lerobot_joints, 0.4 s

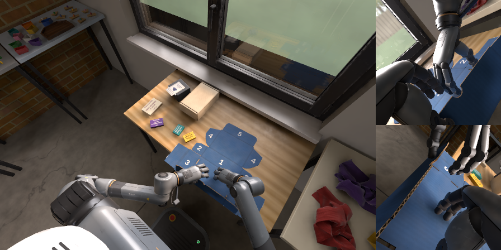R joints 25 44 -46 109 70 -60 -42, 466 -60 749, 5 1 -100, 1 100 1, 71, tips 17 2 123, 27 89 125, 6 89 125, -16 89 121. L joints -7 42 -53 131 -22 -46 50, 400 40 805, 30 -16 -94, -84 43 -34, 45, tips 19 -18 124, 26 -78 125, 6 -82 124, -16 -84 121. Torso joints 621. Base. Camera 235 -92 1672, 37 37 -85, 62 -78 -7
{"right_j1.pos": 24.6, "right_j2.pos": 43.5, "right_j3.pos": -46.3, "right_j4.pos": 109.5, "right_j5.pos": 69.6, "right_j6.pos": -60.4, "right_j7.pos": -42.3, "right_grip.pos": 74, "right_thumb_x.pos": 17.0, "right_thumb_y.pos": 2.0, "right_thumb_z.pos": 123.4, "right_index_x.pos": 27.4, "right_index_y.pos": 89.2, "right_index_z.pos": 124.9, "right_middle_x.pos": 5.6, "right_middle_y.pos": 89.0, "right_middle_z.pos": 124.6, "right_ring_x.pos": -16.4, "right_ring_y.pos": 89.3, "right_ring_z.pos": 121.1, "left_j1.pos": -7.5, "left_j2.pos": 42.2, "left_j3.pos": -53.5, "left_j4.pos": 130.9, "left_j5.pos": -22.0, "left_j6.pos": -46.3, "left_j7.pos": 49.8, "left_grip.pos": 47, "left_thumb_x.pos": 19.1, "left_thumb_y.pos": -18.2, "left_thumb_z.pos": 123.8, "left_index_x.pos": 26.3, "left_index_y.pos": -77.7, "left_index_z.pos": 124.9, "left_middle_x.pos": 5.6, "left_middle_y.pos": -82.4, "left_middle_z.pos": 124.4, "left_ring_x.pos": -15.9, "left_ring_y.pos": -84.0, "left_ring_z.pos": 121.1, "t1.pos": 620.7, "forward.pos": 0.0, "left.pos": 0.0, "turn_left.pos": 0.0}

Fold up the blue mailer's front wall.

{"right_j1.pos": 23.8, "right_j2.pos": 42.7, "right_j3.pos": -46.8, "right_j4.pos": 106.5, "right_j5.pos": 71.0, "right_j6.pos": -58.8, "right_j7.pos": -45.6, "right_grip.pos": 57, "right_thumb_x.pos": 16.9, "right_thumb_y.pos": 10.1, "right_thumb_z.pos": 123.6, "right_index_x.pos": 27.4, "right_index_y.pos": 85.2, "right_index_z.pos": 124.8, "right_middle_x.pos": 5.6, "right_middle_y.pos": 87.0, "right_middle_z.pos": 124.7, "right_ring_x.pos": -16.8, "right_ring_y.pos": 89.5, "right_ring_z.pos": 121.2, "left_j1.pos": -6.1, "left_j2.pos": 37.4, "left_j3.pos": -50.6, "left_j4.pos": 122.3, "left_j5.pos": -24.7, "left_j6.pos": -41.5, "left_j7.pos": 52.5, "left_grip.pos": 62, "left_thumb_x.pos": 15.9, "left_thumb_y.pos": -5.9, "left_thumb_z.pos": 122.7, "left_index_x.pos": 27.2, "left_index_y.pos": -82.2, "left_index_z.pos": 124.8, "left_middle_x.pos": 5.6, "left_middle_y.pos": -81.9, "left_middle_z.pos": 124.0, "left_ring_x.pos": -16.1, "left_ring_y.pos": -82.0, "left_ring_z.pos": 121.1, "t1.pos": 619.4, "forward.pos": 0.0, "left.pos": 0.0, "turn_left.pos": 0.0}
